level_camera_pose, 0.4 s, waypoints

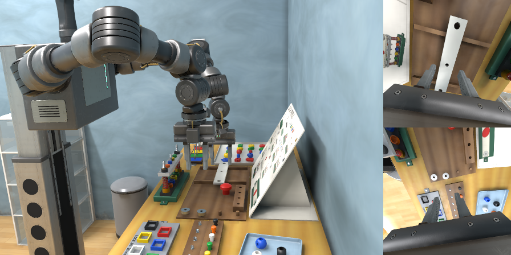R -4 333 956, 0 100 1, 98 0 -17, 36. L 86 443 1296, 0 100 0, -98 0 18, 54. Base. Camera 502, -1 23 97, 100 6 0
R499583489500600501598500483036 L522611574500600500402500518054 B500500500

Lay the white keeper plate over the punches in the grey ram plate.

R501583489500600500598500482036 L522611573500600500402500519054
